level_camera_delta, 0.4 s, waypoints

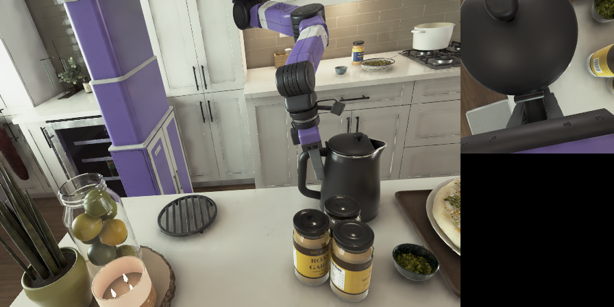R 179 451 668, 21 98 -3, -17 0 -99, 24. Camera 571, -7 48 88, 99 14 0

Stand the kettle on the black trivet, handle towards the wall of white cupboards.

R500461500499500497476
